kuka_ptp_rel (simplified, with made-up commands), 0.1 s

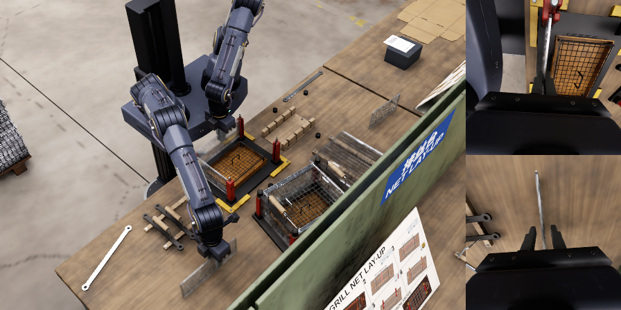R joints 15 60 -19 42 -2 70 69, 620 -442 68, 1 0 -100, 100 -2 1, 30. L joints -44 44 10 112 -28 44 -14, 288 -79 98, 0 0 -100, 100 1 0, 4. Torso joints 532. Base. Camera 1244 -926 1430, -48 46 -75, 71 70 -4

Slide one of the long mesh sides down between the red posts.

R: PTP_REL {A1 -0.08, A2 0.12, A3 -0.13, A4 -0.16, A5 -0.11, A6 0.12, A7 0.10}
R: GRIP(0.0)
L: PTP_REL {A1 -0.07, A2 0.09, A3 -0.06, A4 -0.01, A5 -0.07, A6 -0.04, A7 0.09}
L: GRIP(21.6)
